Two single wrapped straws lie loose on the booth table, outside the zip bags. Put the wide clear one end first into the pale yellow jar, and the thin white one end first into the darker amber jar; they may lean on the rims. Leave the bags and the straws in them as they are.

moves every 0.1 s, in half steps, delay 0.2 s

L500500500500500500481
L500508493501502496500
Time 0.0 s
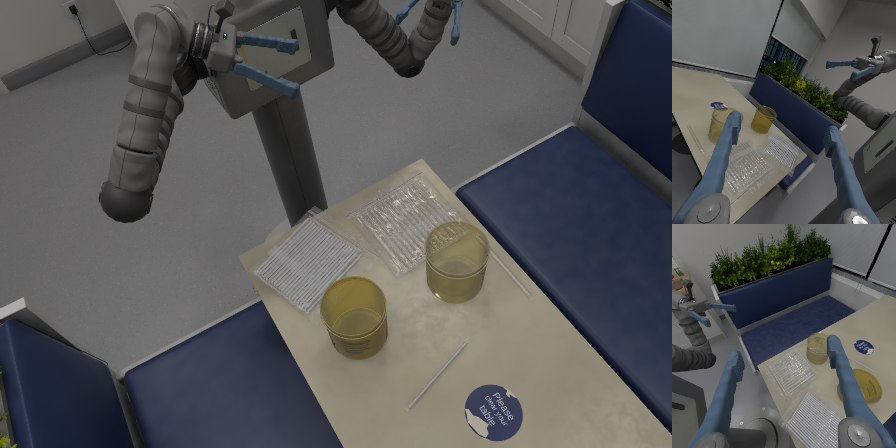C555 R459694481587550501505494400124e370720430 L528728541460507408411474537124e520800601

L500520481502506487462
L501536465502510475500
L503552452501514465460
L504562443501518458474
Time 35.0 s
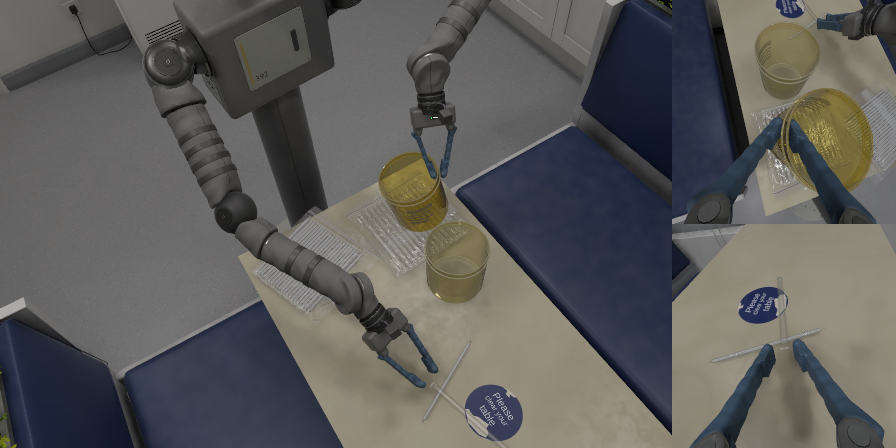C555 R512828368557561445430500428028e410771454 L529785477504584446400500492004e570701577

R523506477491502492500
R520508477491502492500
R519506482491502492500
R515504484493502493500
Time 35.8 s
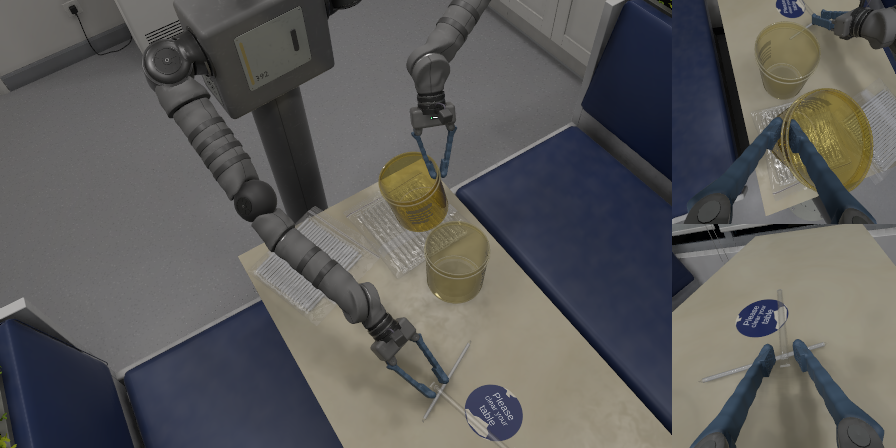C555 R518829362560553440429500429028e422766457 L529785477504584446400500492004e570701577

R501500498498500499484
hold
R500500500
hold
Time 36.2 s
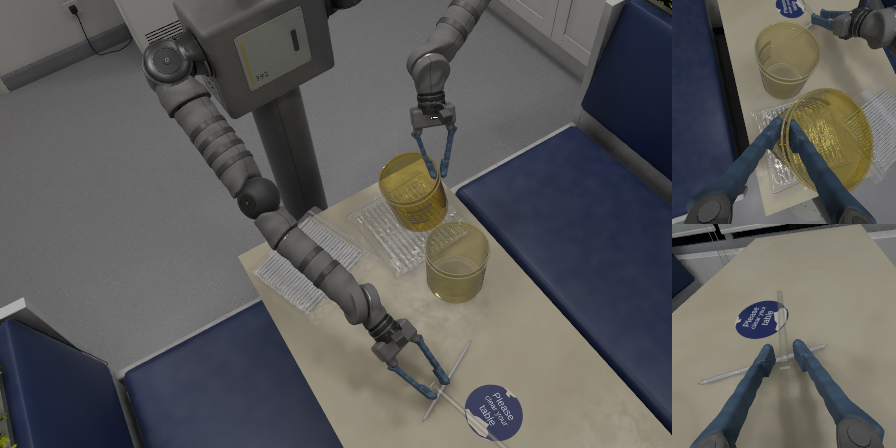C555 R518829362561552440429500429027e424765457 L529785477504584446400500492004e570701577

hold
hold
R500500500500500500509
hold
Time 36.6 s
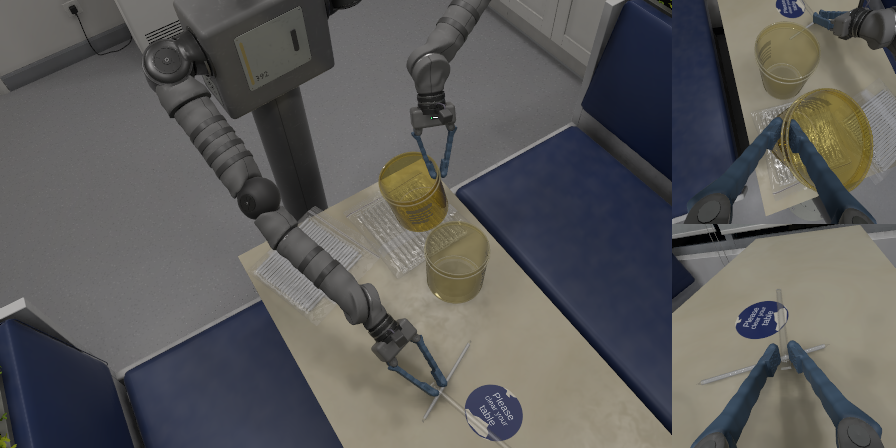C555 R518829362561552439429500429012e424765457 L529785477504584446400500492004e570701577

hold
hold
hold
hold
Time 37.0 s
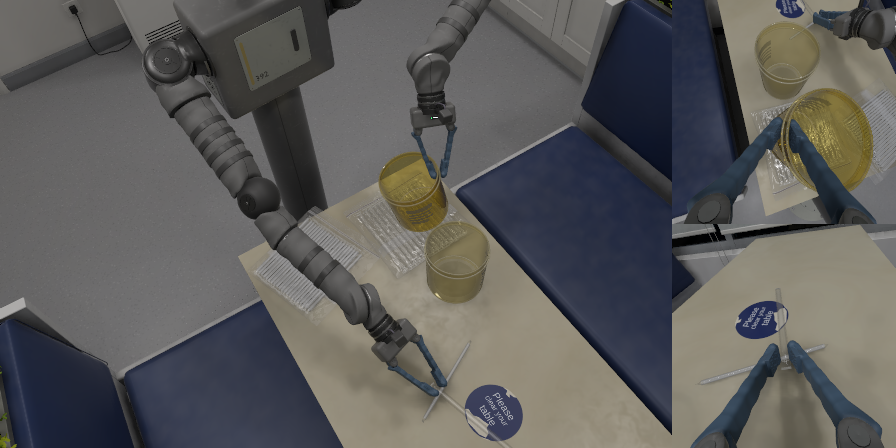C555 R518829362561552439429500429013e424765457 L529785477504584446400500492004e570701577

hold
R499504502502500501500
R498508503
R497508505
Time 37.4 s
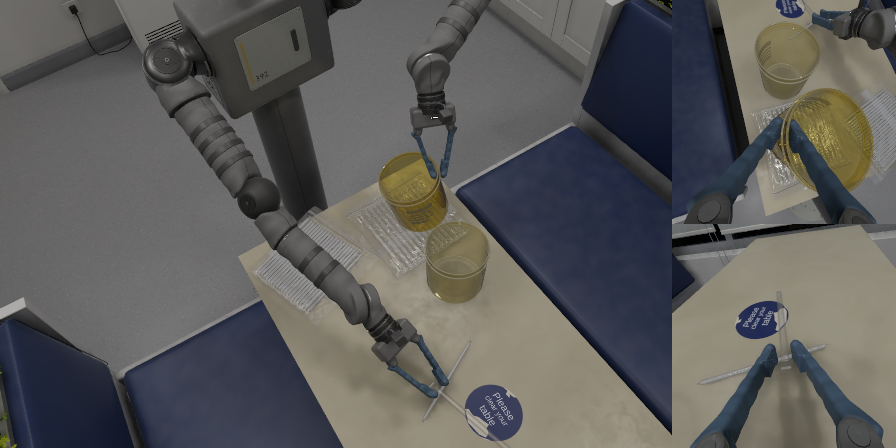C555 R518829362561552440429500429021e424765457 L529785477504584446400500492004e570701577

R497508505
hold
hold
hold
